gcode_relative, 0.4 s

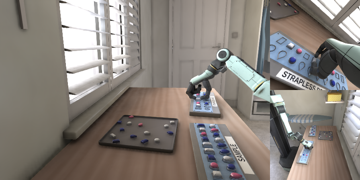R 539 -267 31, 0 0 -100, 100 0 0, 10, tips 23 35 129, 24 74 131, 8 53 80, -13 50 72. Base. Camera 534 831 333, 31 -93 -22, -95 -31 -3

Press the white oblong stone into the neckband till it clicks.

G91 G1 X-0.2 Y0.0 Z8.3 A0.0 B0.0 C0.0 S11.5
M100 (thumb) -0.2 0.1 -0.1
M100 (index) -1.0 3.1 0.0
M100 (middle) 0.0 -1.1 6.0
M100 (ring) -0.1 -0.2 5.4
